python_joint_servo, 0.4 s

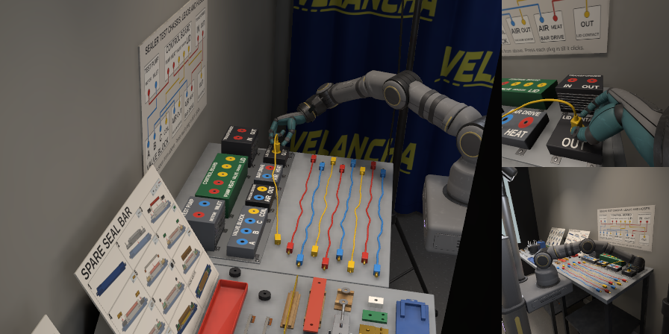R joints 36 71 -12 47 -103 -68 132, 605 -232 61, 14 73 -67, 98 -17 1, 12, tips 14 22 104, 13 57 105, 6 36 60. Torso joints 575. Base. Camera 342 1757 969, 15 -88 -44, -98 -19 3
arm.servo_j([0.626, 1.239, -0.201, 0.826, -1.803, -1.184, 2.296])
arm.gripper.move(0.012)
arm.move_thumb(0.014, 0.022, 0.104)
arm.move_index(0.013, 0.057, 0.105)
arm.move_middle(0.006, 0.036, 0.060)
torso.move(0.575)
base.move(0.000, 0.000, 0.000)

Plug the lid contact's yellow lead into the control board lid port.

arm.servo_j([0.661, 1.176, -0.237, 0.780, -1.832, -1.272, 2.381])
arm.move_thumb(0.013, 0.022, 0.104)
arm.move_index(0.013, 0.056, 0.105)
arm.move_middle(0.006, 0.036, 0.061)
